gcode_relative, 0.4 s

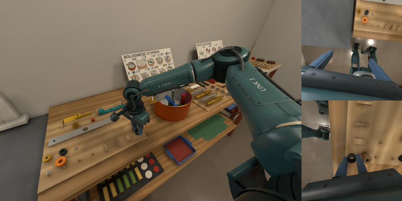R 448 -122 59, 0 -1 -100, 90 43 -1, 25. L 291 248 310, 0 0 -100, 0 -100 0, 110. Base. Head -24 36. Camera 109 -36 477, 74 -33 -59, -41 -91 0

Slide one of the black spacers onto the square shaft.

T1 G91 G1 X27.8 Y-60.2 Z69.0 A0.1 B-0.3 C-35.6 S15.8
